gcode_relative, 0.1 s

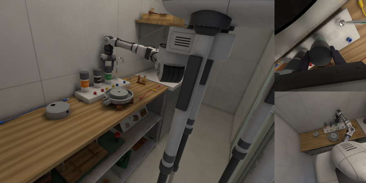R 839 -224 967, 0 0 -100, -44 -90 0, 58. Base. Camera 29 607 1325, 47 -77 -43, -82 -56 10

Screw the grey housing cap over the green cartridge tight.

G91 G1 X0.0 Y0.0 Z0.0 A0.0 B0.0 C-5.6 S48.6
